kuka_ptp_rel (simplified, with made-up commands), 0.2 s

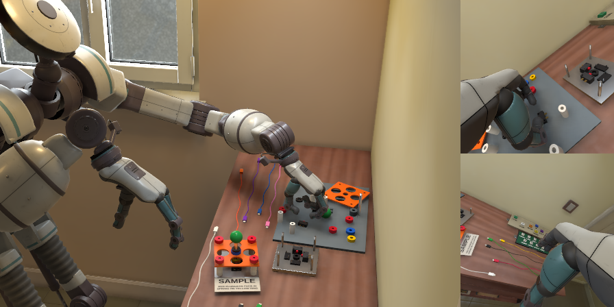R joints 83 65 -30 126 -112 98 -135, 618 -331 319, 0 0 -100, 100 0 0, 119, tips 21 -14 152, 30 130 154, 6 130 155. L joints 68 49 -41 102 46 -71 37, 792 285 40, 0 -9 -100, -100 3 0, 17, tips 24 -32 133, 25 -85 136, 9 -54 93. Torso joints 465. Base. Camera 1216 -1279 1059, -35 82 -45, 92 40 1

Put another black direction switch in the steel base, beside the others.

R: PTP_REL {A1 0.19, A2 -0.05, A3 0.04, A4 0.02, A5 0.06, A6 0.15, A7 0.02}
L: PTP_REL {A1 0.22, A2 0.39, A3 -0.95, A4 -0.12, A5 0.04, A6 0.87, A7 0.43}
